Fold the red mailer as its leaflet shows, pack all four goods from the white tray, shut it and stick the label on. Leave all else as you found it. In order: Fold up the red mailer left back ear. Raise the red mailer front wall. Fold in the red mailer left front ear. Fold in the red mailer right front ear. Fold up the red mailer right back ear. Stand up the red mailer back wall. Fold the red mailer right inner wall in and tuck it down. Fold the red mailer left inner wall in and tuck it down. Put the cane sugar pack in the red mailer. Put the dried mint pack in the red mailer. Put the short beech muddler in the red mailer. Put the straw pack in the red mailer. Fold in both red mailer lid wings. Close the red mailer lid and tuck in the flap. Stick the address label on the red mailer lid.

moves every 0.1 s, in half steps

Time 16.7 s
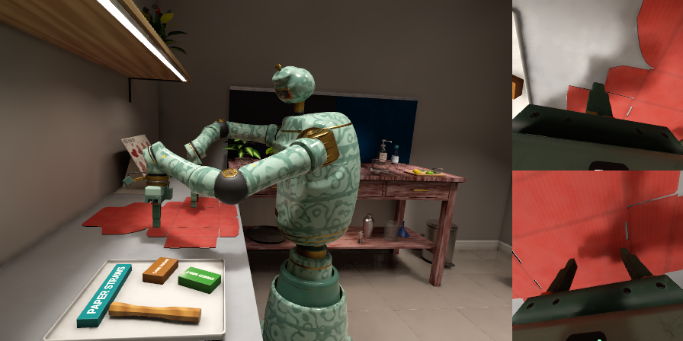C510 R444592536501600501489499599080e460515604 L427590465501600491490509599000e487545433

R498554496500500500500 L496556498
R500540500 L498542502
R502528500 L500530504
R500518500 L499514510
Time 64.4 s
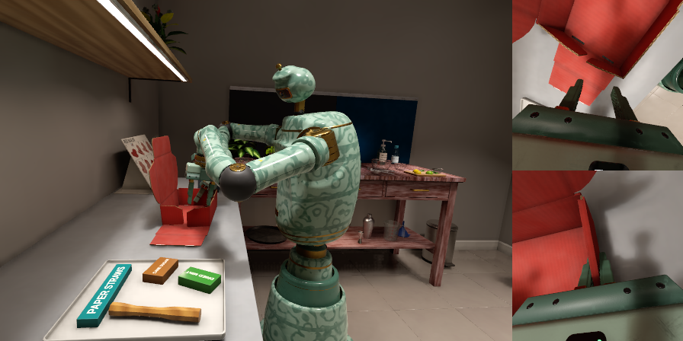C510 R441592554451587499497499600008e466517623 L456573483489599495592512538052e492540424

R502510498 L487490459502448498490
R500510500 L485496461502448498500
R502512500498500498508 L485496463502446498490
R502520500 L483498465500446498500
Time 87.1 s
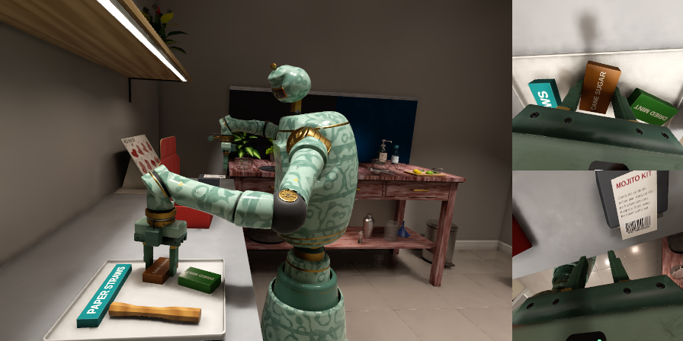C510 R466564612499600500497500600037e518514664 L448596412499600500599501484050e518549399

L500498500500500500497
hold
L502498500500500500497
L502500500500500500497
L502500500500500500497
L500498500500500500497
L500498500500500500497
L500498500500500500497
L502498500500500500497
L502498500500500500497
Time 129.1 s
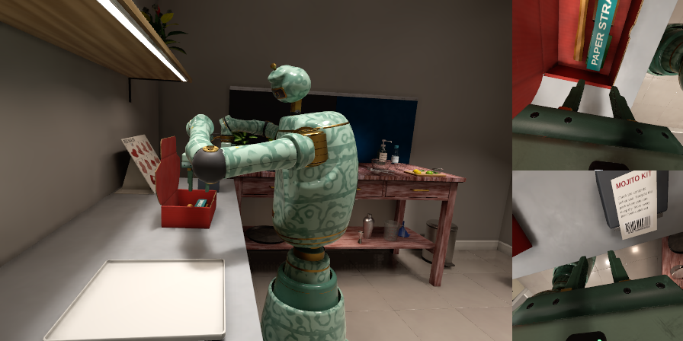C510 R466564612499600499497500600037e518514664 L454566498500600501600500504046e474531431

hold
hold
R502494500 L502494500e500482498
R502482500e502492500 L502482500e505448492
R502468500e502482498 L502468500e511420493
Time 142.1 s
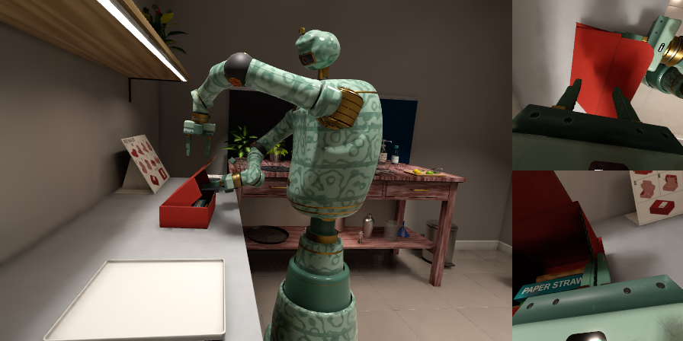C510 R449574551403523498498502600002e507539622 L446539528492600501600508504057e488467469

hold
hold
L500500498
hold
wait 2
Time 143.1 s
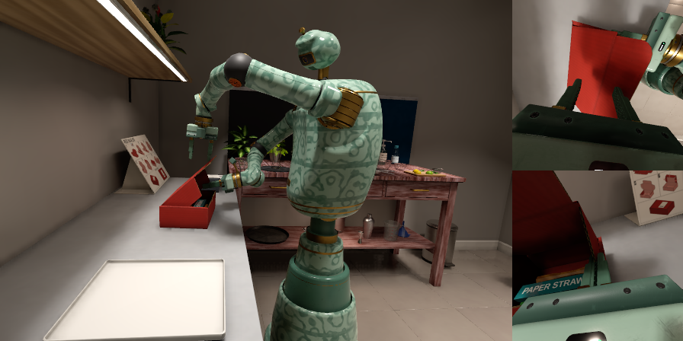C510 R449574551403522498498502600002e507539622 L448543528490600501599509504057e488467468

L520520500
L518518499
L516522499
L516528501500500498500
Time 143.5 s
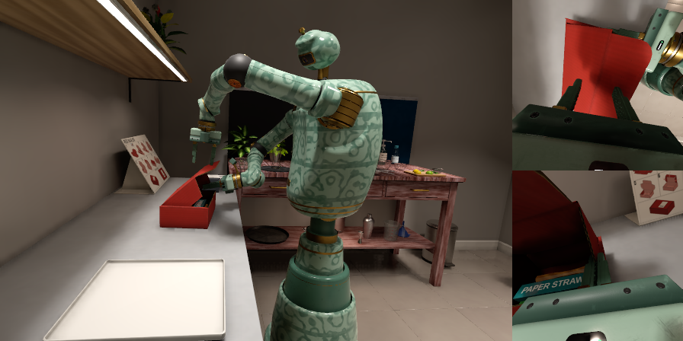C510 R449575552402522498498502600002e507539622 L451547529490600501599510504056e488468467

L512534501
L510536501
L504536500
L500534500
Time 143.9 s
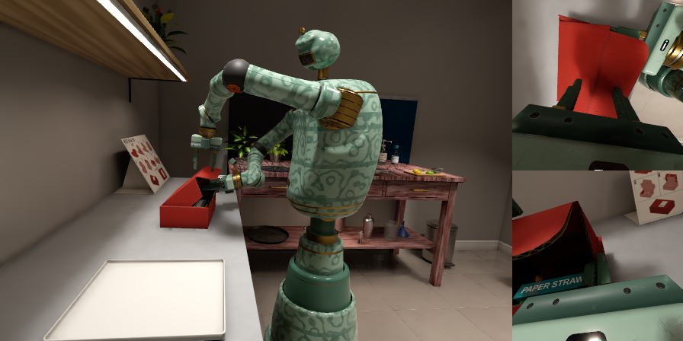C510 R449575552403522498498502600002e507539622 L452553529491600501600509504057e487471468

L494532500
L492530499500500502500
L490526499499500510500
L488522499501500518495
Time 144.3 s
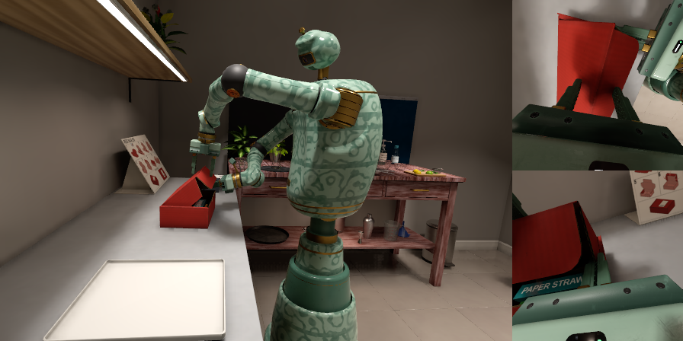C510 R449575552403523498498502600002e507539622 L450557529489599501599511504057e486475469

L488516497500500524500e504486506
L488514497500500530490
L488510499500500532489
L490510499500500532490
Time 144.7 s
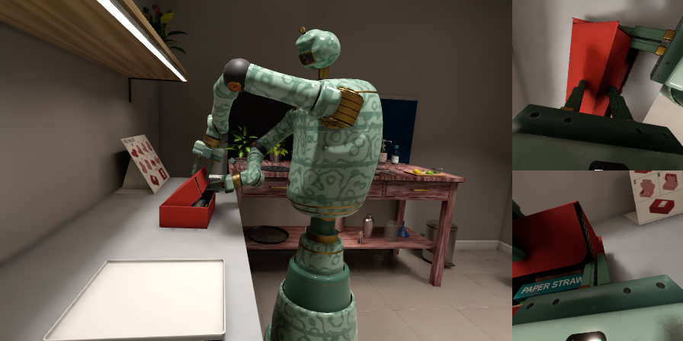C510 R449575552403523498498502600002e507539622 L448559529469595500595531504042e487470470

L490506499500500530500
L494506500500500524490
L494504500499500514500e500504506
hold
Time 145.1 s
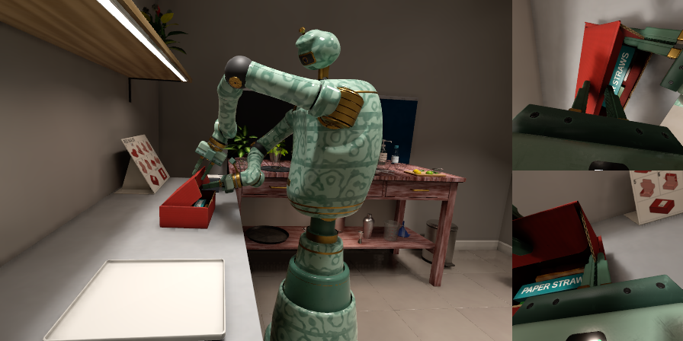C510 R449575552403523498498502600002e507539622 L446559529452588500588548504028e488468473

hold
hold
R500498500500500502512
hold
hold
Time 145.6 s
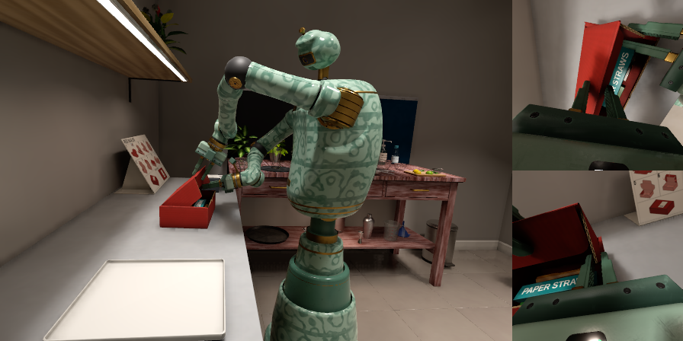C510 R449574552403523498498502600014e507539622 L446559529452588499588548504028e488469472

hold
R504500500
R524496500
R546490504500500498503
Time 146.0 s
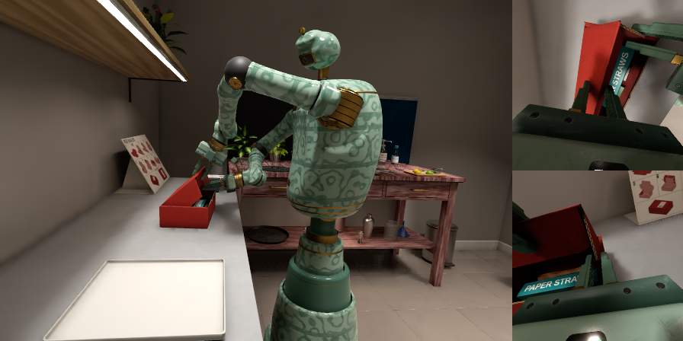C510 R452574552403523498498502600014e508540622 L446559529453588499588547504028e488469472

R553488520506498498500
R543488541516494499500e517482543 L500506498500500500500
R518494574528488498500e509448569 L504510498499500508500e498510500
R498498600540484497505e509418587 L506516498499498514500e496516504
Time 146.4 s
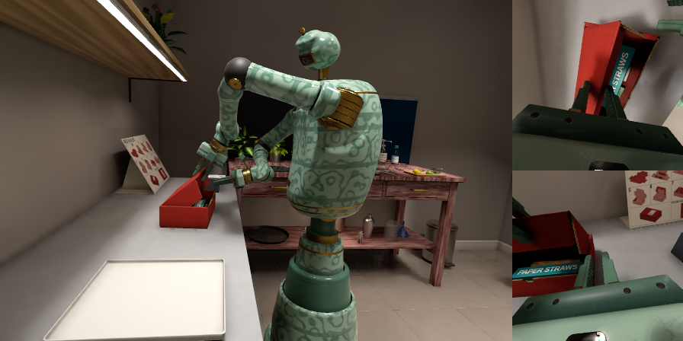C510 R459572563403525495492487599022e512536632 L447560529449586499586551503028e488469473

R501496618552480498500e523404594 L512524499498498520500e493528508
R517496622560478497500e539400591 L518532499500500526500e491542507
R529496621564476497500e558404585 L520538500500500530500e489556509
R531494619564474497503e586416579 L518538499500500530503e491564511
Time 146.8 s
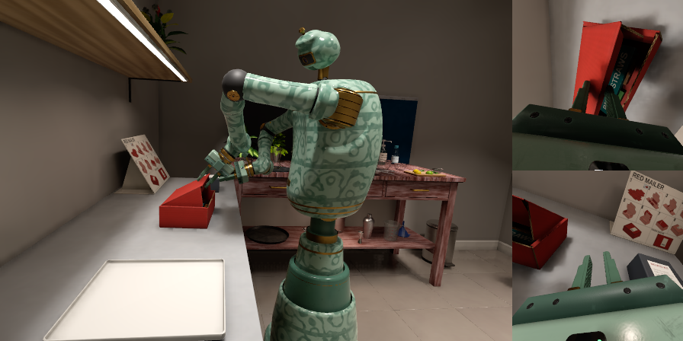C510 R461571586405528491477451584022e520515651 L450566529435576498576565503028e486477474

R533494619565474495500e613428573 L518536501500500526500e496570506
R535496619565476495500e624434558 L514530501500500522500e496568502
R535494619564474497500 L510524501501500514500e498554498
R535494619564474497504 L508516501502500506509e498536494
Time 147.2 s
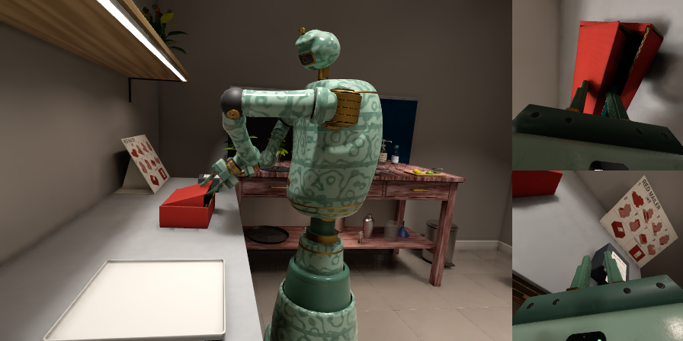C510 R469570614408537488462417541029e544500664 L453573529424565498565576503042e485490475

R531496613562476497500 L508512499501500490500
R530498607559478495500 L510510499500500474504
R525496586548482496500 L512506499499500456500
R519496562534486497500 L514504499501500442497
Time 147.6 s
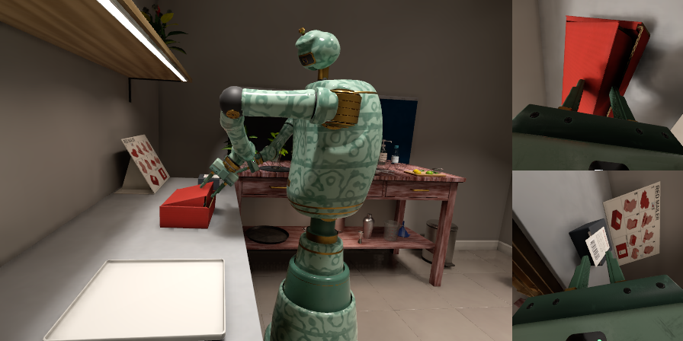C510 R474569634410543490457410504029e563491666 L455574529436577498577564503046e484490471

R509498533518492499500 L510498499501500436500
L508494501501500436500
L506502500502500448500
L506512500503502462500
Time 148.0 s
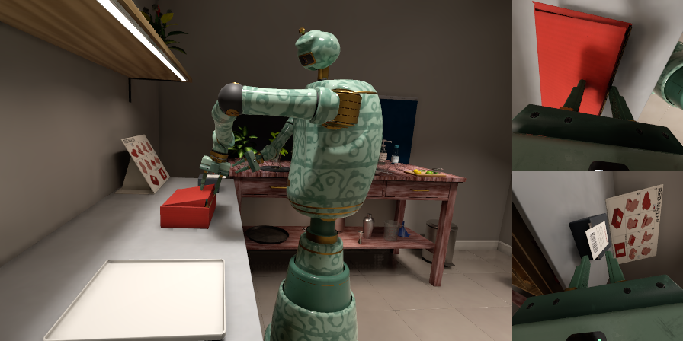C510 R475569638411544490456410495029e566489666 L457574529478597500597522504044e484488466

L506522500500502468500
L506524500500500470503
L504524500500500476500
L502522500501500484500
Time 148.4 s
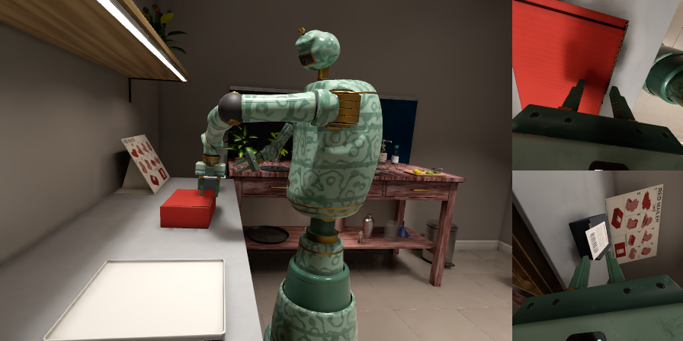C510 R475569638411544490456410495029e566489666 L458579529497600501600503504047e484495467

L500518498501500492500
L500514498
hold
hold
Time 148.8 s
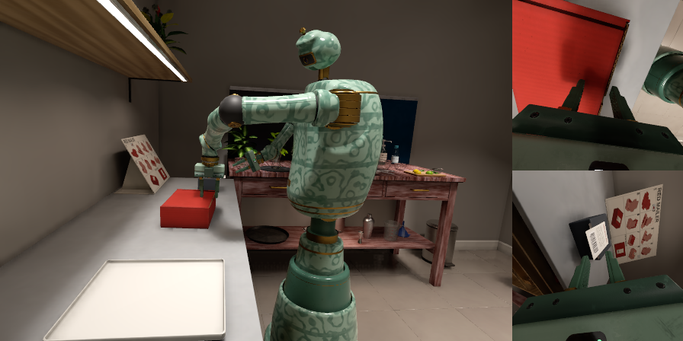C510 R475569638411544490457410495029e566489666 L458579529499600502600501504046e485496467

hold
R498500500
hold
R494500500
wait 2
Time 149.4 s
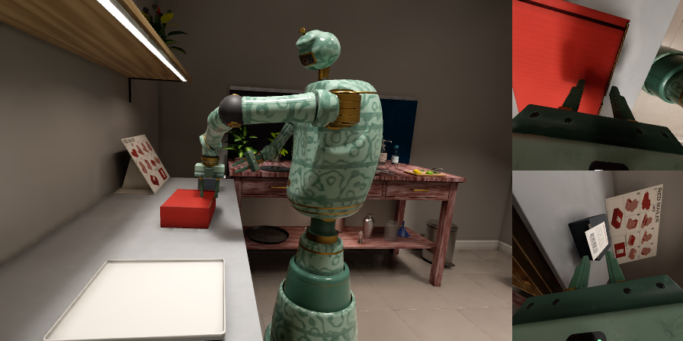C510 R475569638411544490457410495029e565490666 L458579529498600501600502504046e485496467

hold
R486518499499502508500 L500496498
R472536498499502518495 L498476496500500498493
R462542495498500524500 L485454487500500500500
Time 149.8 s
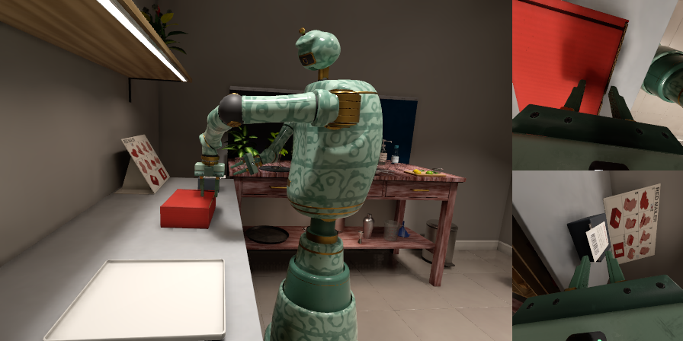C510 R473572637409540491460408496029e559493666 L458579529499600501600501504043e484495467

R464540495498500524500 L474444476502500504488
R462528493499500516500 L459454461503502508500
R458516493499500508500 L446472450505500508488
R462506495 L438480445507500511500
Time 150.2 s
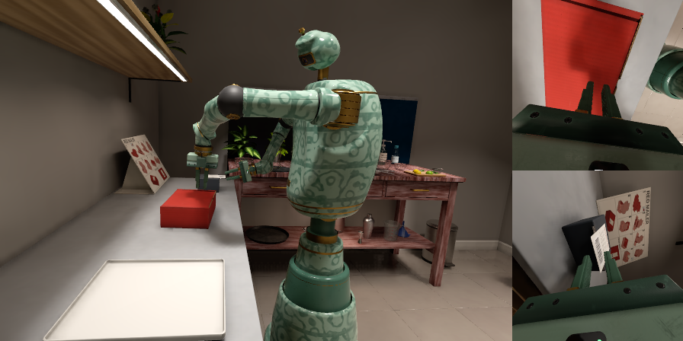C510 R463579636404526489474403497024e544502664 L449568521494600504600505504015e485490459

R472502498500502500476 L436480445507500513492
R486500499 L442480447505500510500
L447482454505500510495
L459488465503500508500
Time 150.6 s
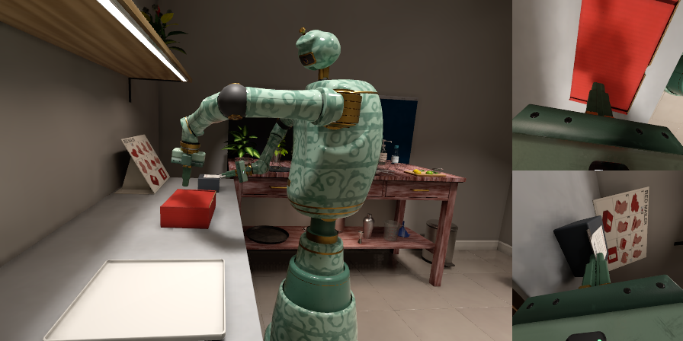C510 R459579635404525490476403498000e542503663 L438565511488599508599512504000e486491450

L470492476502500506500e503494486
L485496489
R502506500
R502490500
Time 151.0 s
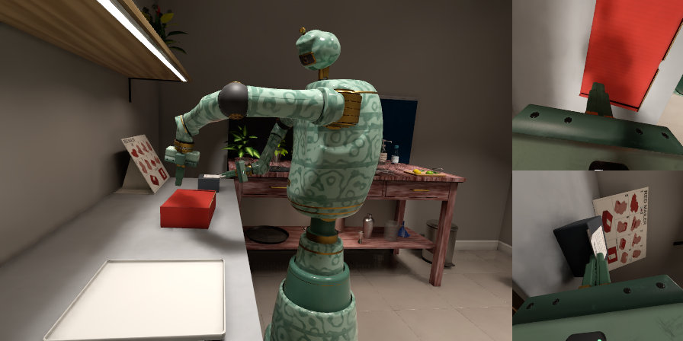C510 R459579635403524490476403498000e542503663 L433563506484598509599516504000e487490448

R502470500
R504440500
R506422494
R502420470
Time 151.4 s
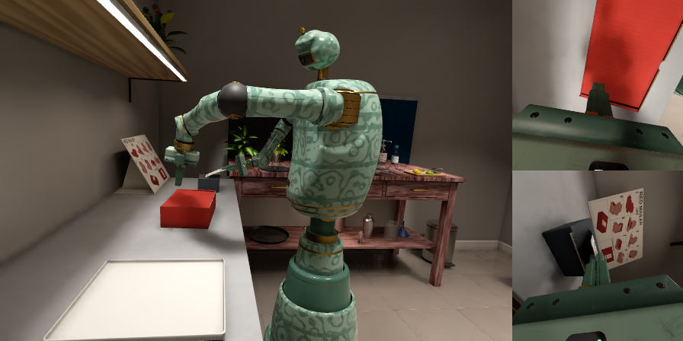C510 R460568635404526490474403498000e551497665 L433563506484598509599516504000e487490448

R496432444
R493462415
R490486397
R489500389500502500500
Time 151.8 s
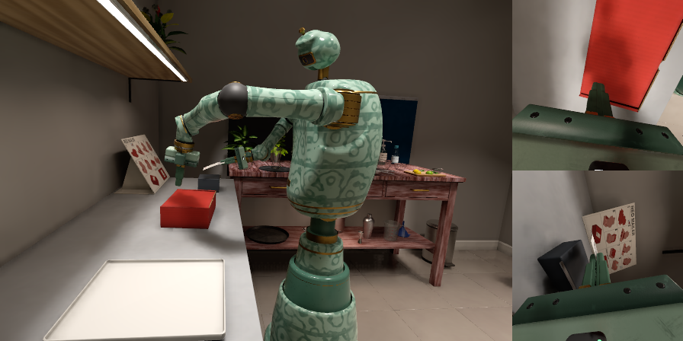C510 R459559622404526490474404498000e549497665 L433563506484598509599516504000e487490448

R489502389
R491504389500502500500
R491504389
R489504387500502500500e402558446
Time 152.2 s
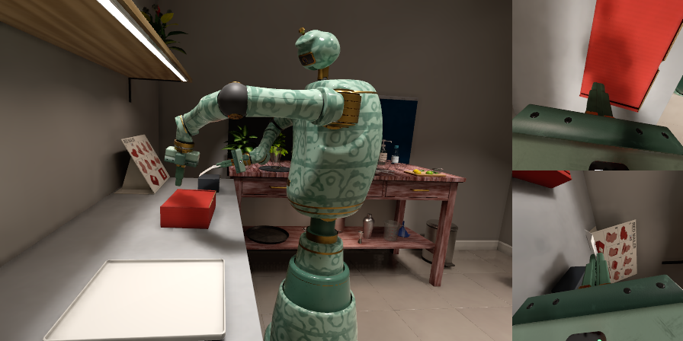C510 R457560595404526492474404498000e530507659 L433563506484598509599516504000e487490448

R489502389e405558434
R489500389500502500500e415560427
R490502391e430566418
R490502391500502500500e439566411
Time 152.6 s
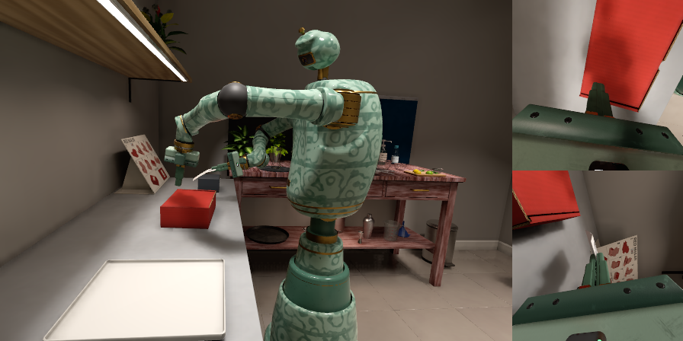C510 R454560571404527494473404498000e512521643 L433563506484598509599516504000e487490448

R491502389e447564406
R489502389500502502500e454558398
R490502391e462552397
R490502393500502500500e470544397
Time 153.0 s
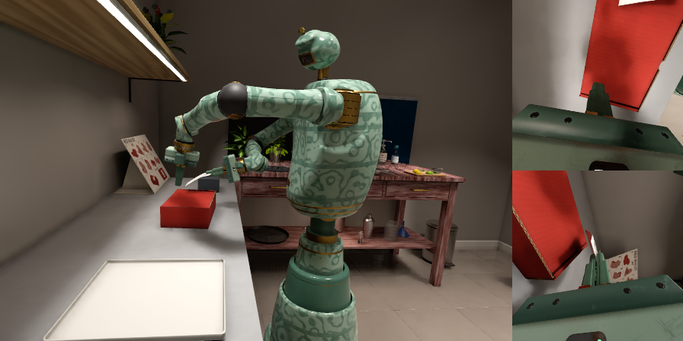C510 R452561548404526495474403499000e502533622 L433563506484598509599516504000e487490448

R492502399e480536402
R494500417e486524419
R497500440500500500500e491514441
R499500468
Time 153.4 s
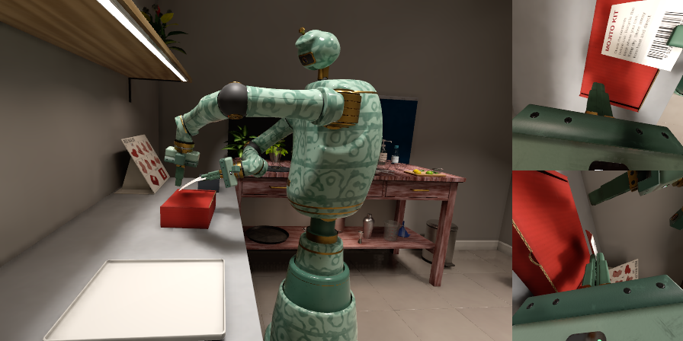C510 R451561530404526497474404499000e499539604 L433563506484598509599516504000e487490448

hold
R500500500
hold
hold
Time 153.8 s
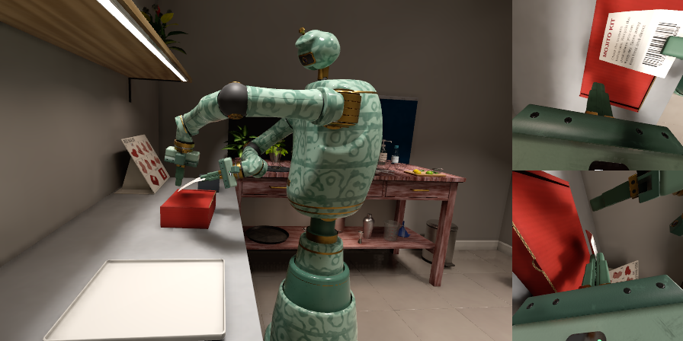C510 R451561528404526496474404499000e499539603 L433563506484598509599516504000e487490448

hold
hold
hold
R504498500
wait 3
